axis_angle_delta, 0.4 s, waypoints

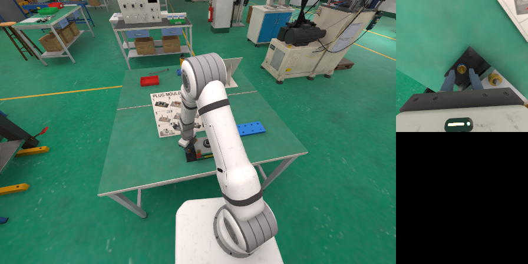R 499 161 861, 0 0 -100, 80 -60 0, 34. Base. Camera 1 144 1601, 64 -5 -76, -8 -100 0

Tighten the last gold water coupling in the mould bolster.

position: 0.0 0.0 6.8; rotation: -0.34 0.94 -0.01 0.1; gripper: 7.0
base: 0.0 0.0 0.0
